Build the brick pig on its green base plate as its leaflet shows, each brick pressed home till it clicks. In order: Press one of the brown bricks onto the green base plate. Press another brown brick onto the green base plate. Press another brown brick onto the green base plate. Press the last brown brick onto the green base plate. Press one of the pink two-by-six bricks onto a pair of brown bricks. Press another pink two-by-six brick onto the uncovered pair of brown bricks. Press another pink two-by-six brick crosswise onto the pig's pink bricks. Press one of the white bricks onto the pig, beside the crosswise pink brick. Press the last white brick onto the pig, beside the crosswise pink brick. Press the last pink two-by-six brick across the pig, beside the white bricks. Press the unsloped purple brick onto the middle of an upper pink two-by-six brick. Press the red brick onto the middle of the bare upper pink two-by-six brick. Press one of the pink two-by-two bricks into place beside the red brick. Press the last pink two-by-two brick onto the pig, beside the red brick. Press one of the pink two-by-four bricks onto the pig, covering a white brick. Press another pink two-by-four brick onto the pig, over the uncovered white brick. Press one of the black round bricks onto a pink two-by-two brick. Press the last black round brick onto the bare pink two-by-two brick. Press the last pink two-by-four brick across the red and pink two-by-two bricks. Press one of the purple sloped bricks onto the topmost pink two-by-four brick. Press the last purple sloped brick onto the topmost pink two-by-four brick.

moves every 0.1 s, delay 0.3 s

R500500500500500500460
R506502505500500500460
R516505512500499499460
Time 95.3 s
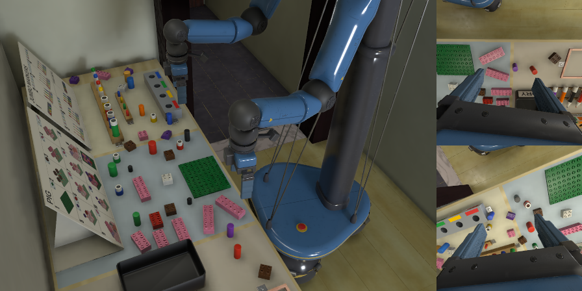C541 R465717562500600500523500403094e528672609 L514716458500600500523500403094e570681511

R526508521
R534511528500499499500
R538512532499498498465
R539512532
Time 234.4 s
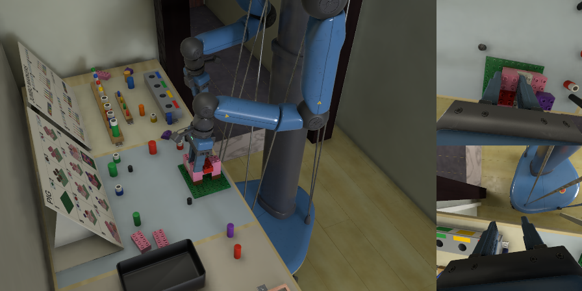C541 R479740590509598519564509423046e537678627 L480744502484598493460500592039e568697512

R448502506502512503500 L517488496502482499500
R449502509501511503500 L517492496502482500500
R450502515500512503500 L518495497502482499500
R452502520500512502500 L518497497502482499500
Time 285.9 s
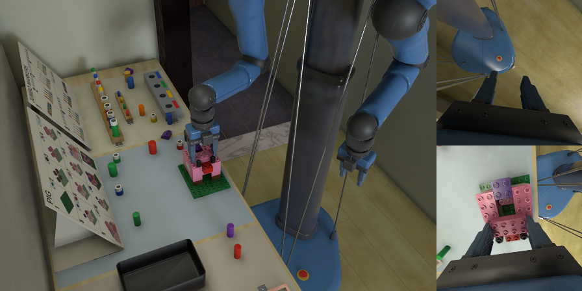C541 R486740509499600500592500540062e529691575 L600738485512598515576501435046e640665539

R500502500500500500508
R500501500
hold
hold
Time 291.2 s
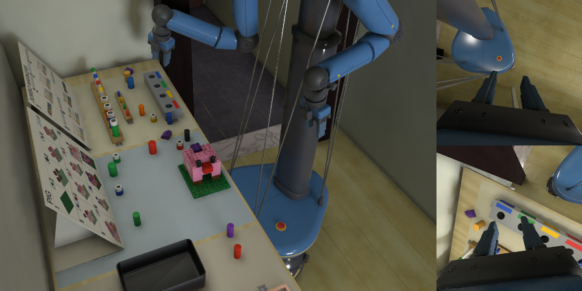C541 R440729638487596526583525450045e523697625 L581738541516598511555501416046e635665581

R466515522495500497500
R464516526494499497500
R465516527494499497500
R466517527494499497500
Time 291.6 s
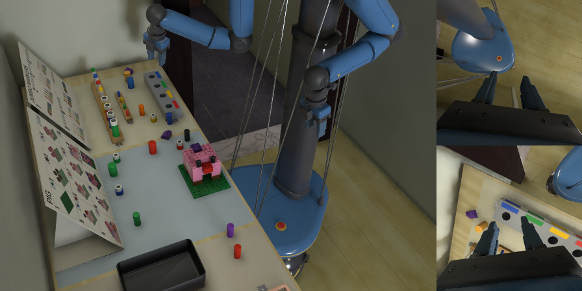C541 R433733643489597522584521449045e516698625 L581738541515598511555501416046e635665581

R466517526494499498500
R467519525494500498500
R469521524494500498500
R474520521494499498500
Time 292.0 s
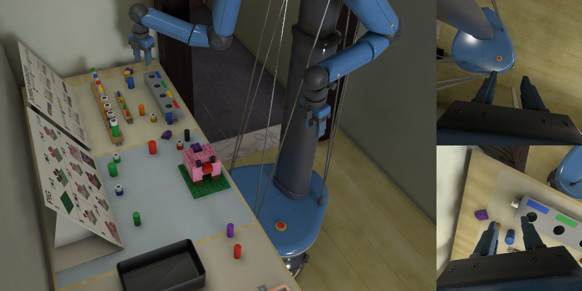C541 R417740654495599513585511449045e496696628 L581738541515598511555501416046e635665581

R479517516495499499500
R485512510497500500500
R491507506498500500500
R497503503
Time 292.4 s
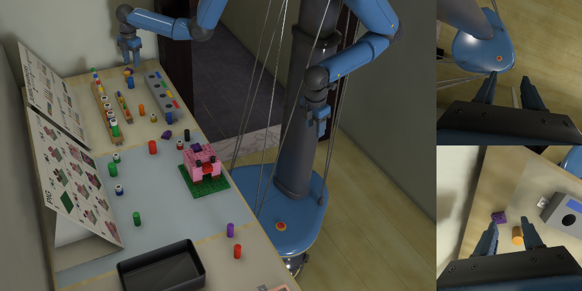C541 R403749664499600503586503449045e480691636 L581738541516598511555501416046e635665581

hold
hold
hold
hold
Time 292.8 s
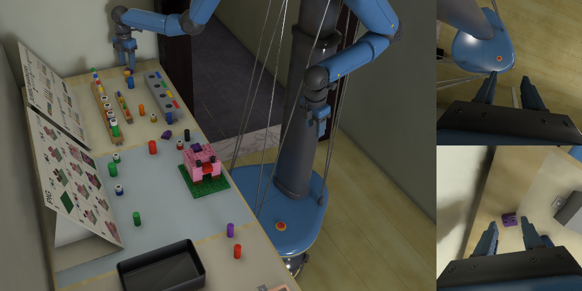C541 R399753668500600500586500449045e473687640 L581738541516598511555501416046e635665581

hold
R499500499
hold
hold
hold
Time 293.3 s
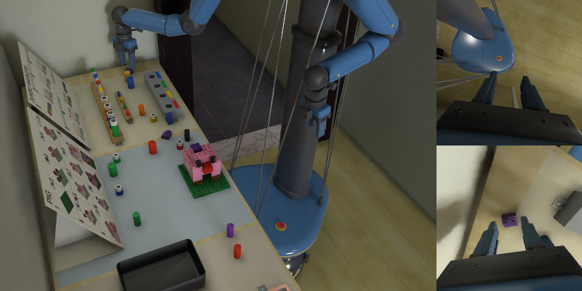C541 R399753668499600500586500449045e474688639 L581738541516598511555501416046e635665581

R500510499
R501519499500500499460
R501517499501500499460
R500510499501500500460
R500505500500500500460
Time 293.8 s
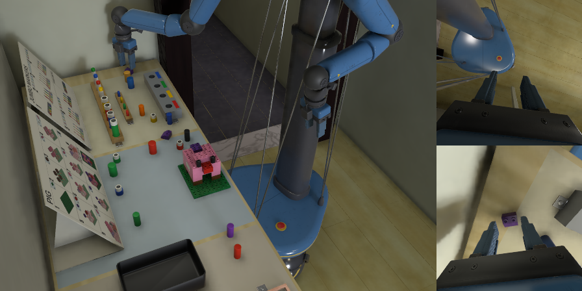C541 R398755667499600500586500449045e473687639 L581738541516598511555501416046e635665581

R500501500500500500469
hold
hold
hold
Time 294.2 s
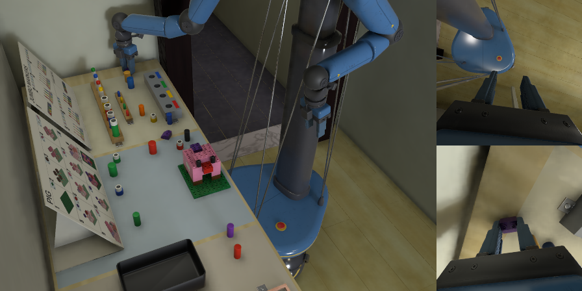C541 R399760667500600500586500449030e472687640 L581738541516598511555501416046e635665581

hold
R500492500
R498481498
R489473485500499501500
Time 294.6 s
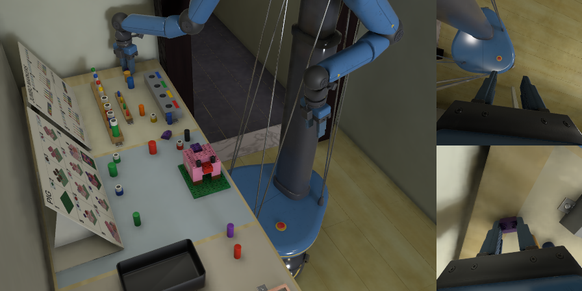C541 R399760667500600501586500449030e472687640 L581738541516598511555501416046e635665581

R481470471500498501500
R481473460501498500500
R486479454500498499500
R493485451500498499500
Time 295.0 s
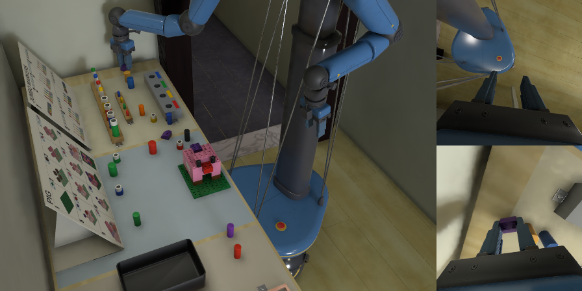C541 R396751662499600501586501450030e472687638 L581738541516598511555501416046e635665581

R499490449500497499500
R506494448500497498500
R510495448500496497500
R513496449500496496500
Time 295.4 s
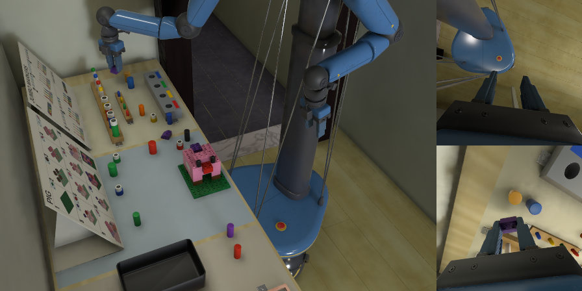C541 R391743642500600502588501452030e470687631 L581738541516598511555501416046e635665581

R515497449501496496500
R518498450501495497500
R520499451500495497500
R522499452500494496500
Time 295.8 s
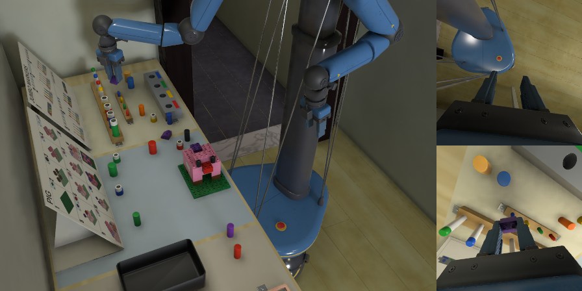C541 R396741619505600503590497458030e473688623 L581738541516598511555501416046e635665581

R522499452501494496500
R523499452501494496500
R523499452501493497500
R523500453501492497500
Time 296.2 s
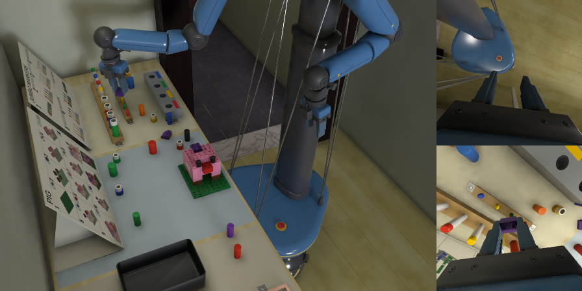C541 R406740598509599506594493465030e477690616 L581738541516598511555501416046e635665581

R523499453500491497500
R524498454500491498500
R526498454500491499500
R528497456499490500500
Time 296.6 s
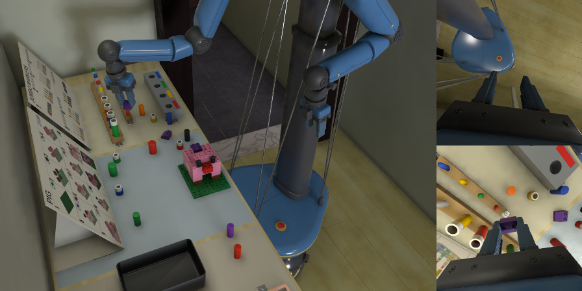C541 R416740577513599509597490476030e479690609 L581738541516598511555501416046e635665581

R530495457498490500500
R532494459498490500500
R534493460498490501500
R536492462497490502500
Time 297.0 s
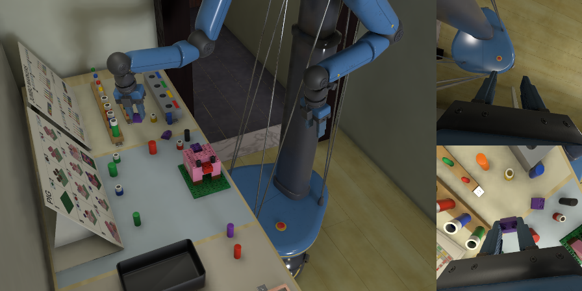C541 R429739557512599511599489490030e483689602 L581738541516598511555501416046e635665581

R538491464497490502500
R539490466496490502500
R540490469496490502500
R542490471496490502500
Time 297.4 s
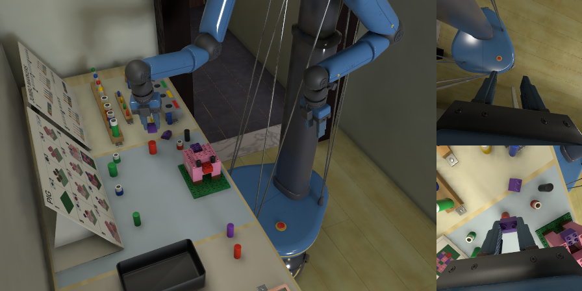C541 R444736540508599509599491506030e488690597 L581738541516598511555501416046e635665581

R544490472497491502500
R545491474497491502500
R546492476497491501500
R544495479498491501500
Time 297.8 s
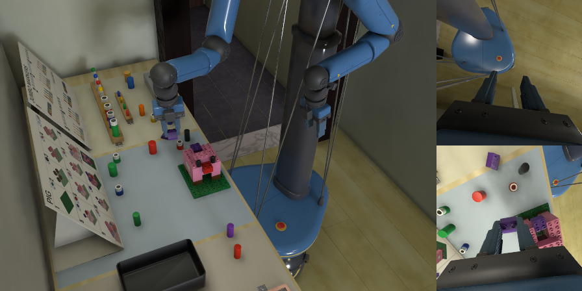C541 R463731527503600505598496522030e496691594 L581738541516598511555501416046e635665581

R541498482498492501500
R534501486499494500500
R526503489499495500500
R517503493
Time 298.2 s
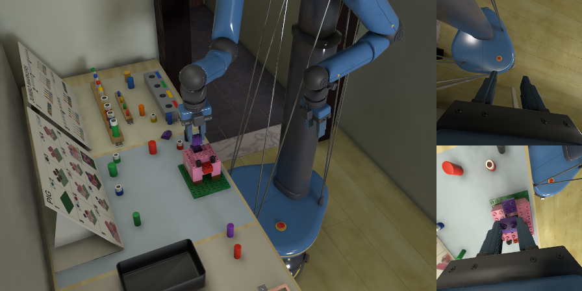C541 R483729517500600502594499535030e502691591 L581738541516598511555501416046e635665581

R510502496499498500500
hold
R501500500
R500500500
